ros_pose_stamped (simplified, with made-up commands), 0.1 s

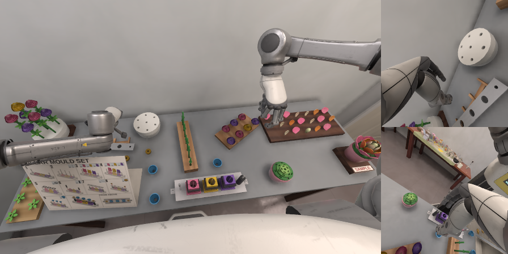R 452 -320 341, 0 0 -100, -100 -1 0, 58, tips 13 14 134, 26 88 136, 7 88 135, -11 44 71. L 601 320 170, 13 48 -87, -96 27 0, 25, tips 14 -22 134, 16 -79 135, 6 -47 80, -11 -43 71. Base. Head -6 55. Camera 127 -8 785, 56 -6 -82, -11 -99 0
right_pose: {position: {x: 0.4523, y: -0.3204, z: 0.3410}, orientation: {x: 0.709, y: -0.705, z: -0.001, w: 0.001}}
right_gripper: {position: 0.0576}
right_thumb: {thumb_x: 0.0126, thumb_y: 0.0139, thumb_z: 0.1339}
right_index: {index_x: 0.0261, index_y: 0.0877, index_z: 0.1357}
right_middle: {middle_x: 0.0066, middle_y: 0.0878, middle_z: 0.1352}
right_ring: {ring_x: -0.0106, ring_y: 0.0435, ring_z: 0.0713}
left_pose: {position: {x: 0.6008, y: 0.3199, z: 0.1698}, orientation: {x: -0.585, y: 0.770, z: 0.156, w: 0.204}}
left_gripper: {position: 0.0246}
left_thumb: {thumb_x: 0.0140, thumb_y: -0.0224, thumb_z: 0.1340}
left_index: {index_x: 0.0163, index_y: -0.0794, index_z: 0.1351}
left_middle: {middle_x: 0.0065, middle_y: -0.0470, middle_z: 0.0800}
left_ring: {ring_x: -0.0106, ring_y: -0.0433, ring_z: 0.0714}
base: {forward: 0.0000, left: 0.0000, turn_left: 0.000}
head: {pan: -0.106, tilt: 0.965}

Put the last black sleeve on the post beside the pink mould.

right_pose: {position: {x: 0.4523, y: -0.3204, z: 0.3409}, orientation: {x: 0.709, y: -0.705, z: -0.001, w: 0.002}}
right_gripper: {position: 0.0581}
right_thumb: {thumb_x: 0.0120, thumb_y: 0.0132, thumb_z: 0.1339}
right_index: {index_x: 0.0261, index_y: 0.0879, index_z: 0.1357}
right_ring: {ring_x: -0.0106, ring_y: 0.0435, ring_z: 0.0714}
left_pose: {position: {x: 0.6246, y: 0.3663, z: 0.1601}, orientation: {x: -0.606, y: 0.748, z: 0.169, w: 0.211}}
left_thumb: {thumb_x: 0.0134, thumb_y: -0.0225, thumb_z: 0.1340}
left_index: {index_x: 0.0161, index_y: -0.0795, index_z: 0.1350}
left_middle: {middle_x: 0.0064, middle_y: -0.0470, middle_z: 0.0801}
left_ring: {ring_x: -0.0106, ring_y: -0.0431, ring_z: 0.0718}
base: {forward: 0.0000, left: 0.0001, turn_left: 0.000}
